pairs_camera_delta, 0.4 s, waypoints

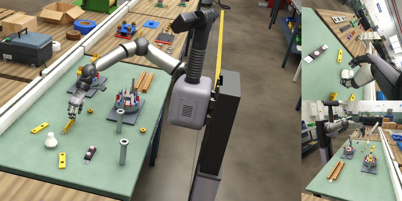R -334 64 1483, -22 84 49, -32 42 -85, 42, tips 13 12 105, 20 67 105, 6 67 105, -9 34 56. Base. Camera 1000, 11 -85 -51

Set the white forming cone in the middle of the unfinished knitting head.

position x=-107 y=+59 z=-19 rotation rx=-4.5 ry=+28.8 rz=+10.2 grip=-1 thumb thumb_x=+0 thumb_y=+1 thumb_z=+0 index index_x=+0 index_y=+0 index_z=+0 middle middle_x=-1 middle_y=-1 middle_z=+0 ring ring_x=+0 ring_y=+0 ring_z=+0 | base forward=+0 left=+0 turn_left=+0.0
